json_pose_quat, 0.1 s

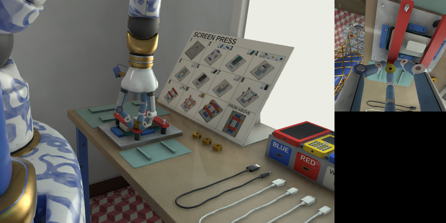R 249 -301 59, 1 2 -100, -4 -100 -2, 19, tips 0 -18 146, 16 8 146, -14 8 146. Base. Camera -441 -117 359, 88 -33 -35, -33 -94 6
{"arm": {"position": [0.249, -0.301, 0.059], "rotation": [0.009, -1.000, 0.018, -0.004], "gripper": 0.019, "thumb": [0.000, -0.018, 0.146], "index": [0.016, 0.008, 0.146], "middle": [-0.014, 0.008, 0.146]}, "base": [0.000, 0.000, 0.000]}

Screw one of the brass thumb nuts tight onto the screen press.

{"arm": {"position": [0.250, -0.301, 0.058], "rotation": [0.008, -0.966, 0.259, -0.007], "gripper": 0.004, "thumb": [0.000, -0.006, 0.140], "index": [0.001, 0.000, 0.138], "middle": [0.000, 0.000, 0.138]}}
